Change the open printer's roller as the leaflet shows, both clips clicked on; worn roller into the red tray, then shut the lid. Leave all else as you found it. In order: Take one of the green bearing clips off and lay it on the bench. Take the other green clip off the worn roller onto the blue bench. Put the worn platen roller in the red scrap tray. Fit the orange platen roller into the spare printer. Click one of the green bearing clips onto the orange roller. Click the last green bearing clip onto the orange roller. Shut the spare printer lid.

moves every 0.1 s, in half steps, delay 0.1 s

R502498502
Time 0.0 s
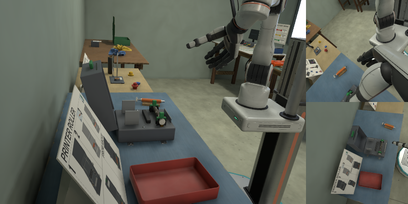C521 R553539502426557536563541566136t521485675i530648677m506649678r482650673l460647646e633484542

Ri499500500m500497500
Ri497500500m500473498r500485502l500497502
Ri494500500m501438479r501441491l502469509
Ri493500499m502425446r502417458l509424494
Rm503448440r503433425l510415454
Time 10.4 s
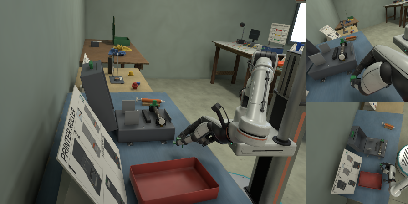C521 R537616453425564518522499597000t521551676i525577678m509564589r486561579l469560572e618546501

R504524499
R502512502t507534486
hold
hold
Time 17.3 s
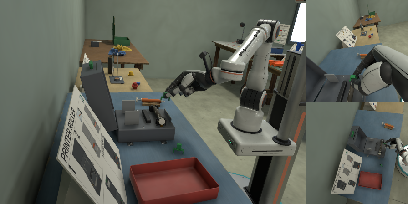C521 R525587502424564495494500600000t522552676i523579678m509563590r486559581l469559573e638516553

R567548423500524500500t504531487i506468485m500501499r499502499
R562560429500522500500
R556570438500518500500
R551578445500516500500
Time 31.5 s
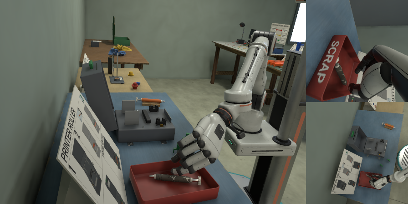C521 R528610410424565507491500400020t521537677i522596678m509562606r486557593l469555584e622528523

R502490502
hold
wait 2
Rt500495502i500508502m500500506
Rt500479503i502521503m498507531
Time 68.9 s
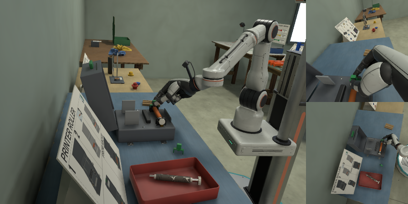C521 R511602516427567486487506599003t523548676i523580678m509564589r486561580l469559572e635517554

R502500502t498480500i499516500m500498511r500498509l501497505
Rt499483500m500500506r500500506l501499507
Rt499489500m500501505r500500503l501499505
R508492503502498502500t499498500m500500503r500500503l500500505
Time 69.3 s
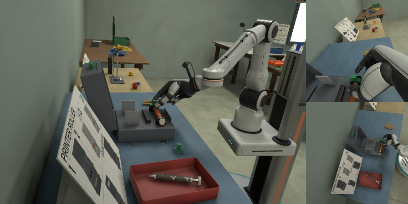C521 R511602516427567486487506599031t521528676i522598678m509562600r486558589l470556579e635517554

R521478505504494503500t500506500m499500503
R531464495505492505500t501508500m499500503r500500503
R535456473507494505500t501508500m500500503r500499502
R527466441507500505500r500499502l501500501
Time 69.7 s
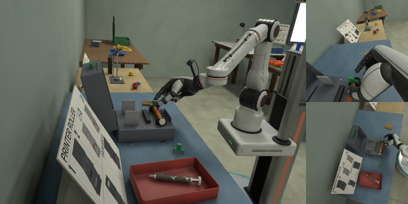C521 R515598515426565485483503599030t521530676i522599678m509562603r486558592l469556584e639516557

R515486413506508503500
R510506396504514501500
R513514391502518502500
R522520396500516502500
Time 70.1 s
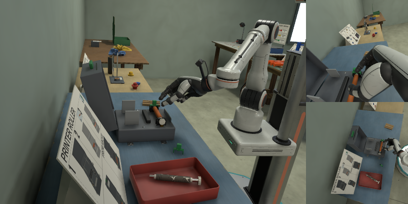C521 R520594499424564492488498599025t522534676i522599678m509562605r486557594l470556585e633518548

R531526402500514502500
R539530407500514500500
R546536410498512500500
R551538417498512502500
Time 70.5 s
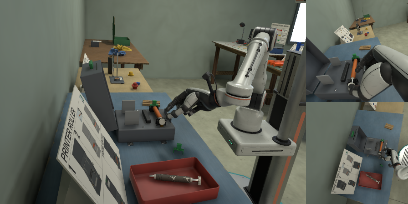C521 R527599477423564503501498600025t522534676i522599678m509562605r486557594l470556585e625525527

R555540419498512502500
R556542424498510500500
R559542432498508498500
R553536447498508500500
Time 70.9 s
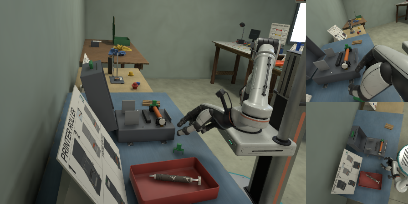C521 R538607460424564509511498599025t522534676i522599678m509562605r486557594l470556585e623535511

R538526461498506500500
R521516479
R509506493
R502502500
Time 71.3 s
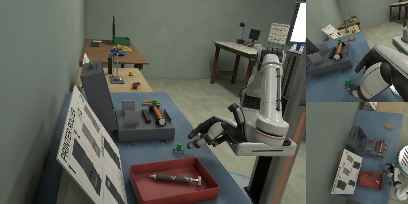C521 R547613451424564513516499599025t522534676i522599678m509562605r486557594l470556585e624542502

hold
hold
R489506504498502500500t500503500i500497500
R479516507498504500500
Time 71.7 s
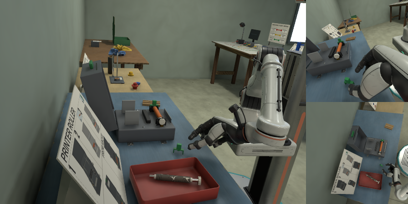C521 R547614451424564512515499599025t522534676i522599678m509562605r486557594l470556585e624542502

R469524507500506500500i499497500
R467524507500506500500t499503500i499497500
R469522507498504500500i499496500
R476516508498502502500t500503500i500496500
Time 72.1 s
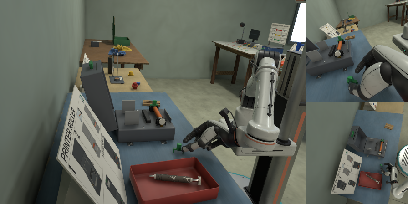C521 R541619452425564515520499598021t522537676i521596678m509562605r486557594l470556585e620546500

R489508504t500503500i500496500
Ri500496500
Rt500503500i500496500
Rt500503500i501495500
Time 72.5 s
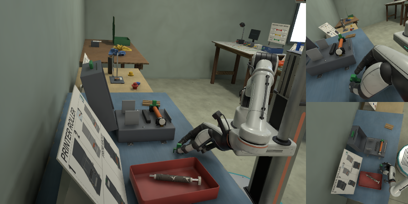C521 R538621453425564516521500598015t521541676i521592678m509562605r486557594l470556585e618547499

Rt500503500i501495500
Rt500503500i501495500
Rt500503500i500495500
Rt500503500i500495500
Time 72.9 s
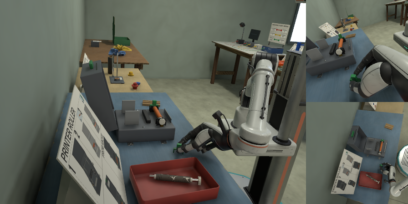C521 R538621453425564515520500598008t522544676i523586678m509562605r486557594l470556585e618547500

Rt499503500i500495500
Rt499503500i500495500
Rt500503500i501495500
Rt500499500i500499499
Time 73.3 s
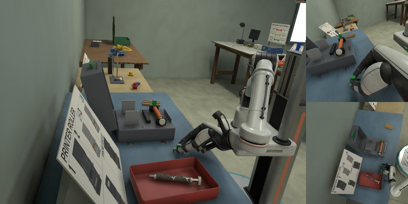C521 R538621453425564515520500598002t521548676i523580678m509562605r486557594l470556585e618547500

Rt501506498i501493497m500500499r500500499l500500499
R500498502t501513496i502487495m500500495r500500496l500500496
Rt502519494i503483494l501500496
Rm500500495r500500496l501501496
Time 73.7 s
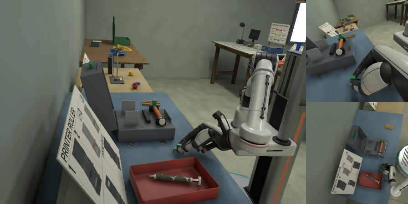C521 R538621453425564515520500598000t521549676i523578678m509562603r486557592l470556583e618547500

Rt502517495m500500496r500500496l501501496
Rm500500496r500500496
Ri503483493m500500496r500501496l500501497
R502496502m500500496r499501496l500501497
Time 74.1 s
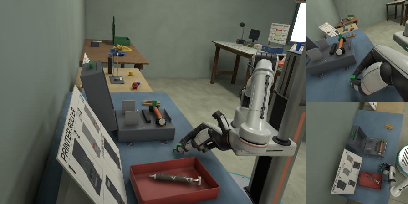C521 R538621453425564515520500598000t521550676i523578678m509562597r486557587l470557578e618547500

R501480504m500500496r499501496l500501497
R499460506i503483494m500500496r499501497l500501497
R489436521506494499500
R476424537516486500500m500501497r500502498l500501498
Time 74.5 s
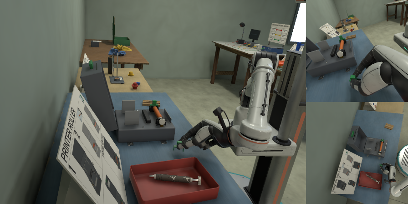C521 R538617453425564515520501598000t521550676i524578678m509562592r486558582l469558574e619545501

R468422552522482501500
R462428561526478502500
R457438566528476502500t502516495m500501499r499502499
R457450568528476502500
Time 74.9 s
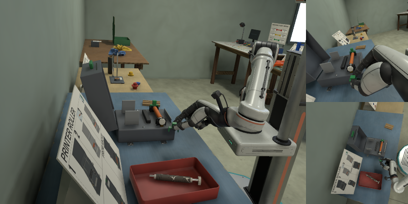C521 R531601463423562514506486599000t522550676i524578678m509563589r486559580l469559572e621536511

R460466565526478504500
R464484561524480504500
R475506543518486503500
R486522524510492502500
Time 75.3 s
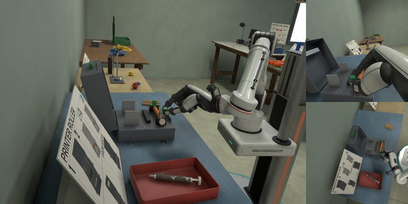C521 R521593476420559511489468594000t522550676i524578678m509564589r485561580l469559572e623527523

R496520510
R501508504
hold
hold
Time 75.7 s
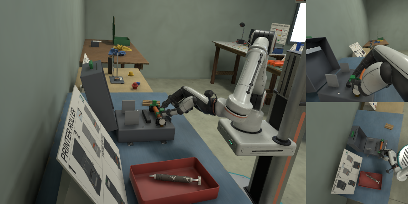C521 R520596479419558511486464592000t522550676i524578678m509564589r485561580l469559572e623527524

R501502504498502500500
R501504504496502499500
R503506507492502497500
R505508507490502496500
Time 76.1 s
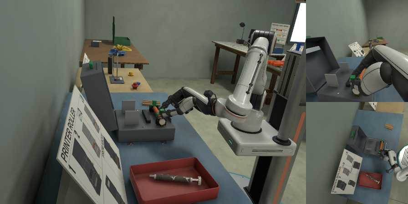C521 R520597479419558511487465593000t522550676i524578678m509564589r485561580l469559572e623527524

R505508507
R502510502
R502508498
R503504496498500498500
